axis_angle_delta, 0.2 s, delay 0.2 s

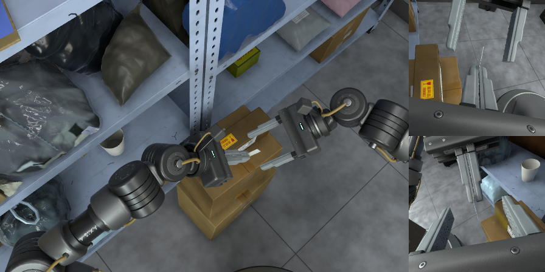R 473 140 823, -33 82 -47, 93 37 0, 70. L 457 176 812, 31 -77 -56, -93 -38 0, 0. Camera 152 269 1646, 39 0 -92, 7 -100 3

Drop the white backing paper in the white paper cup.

right position: 1.3 -3.2 0.6
left position: -0.2 5.0 -1.5; rotation: 0.00 0.00 1.00 7.3; gripper: 0.2
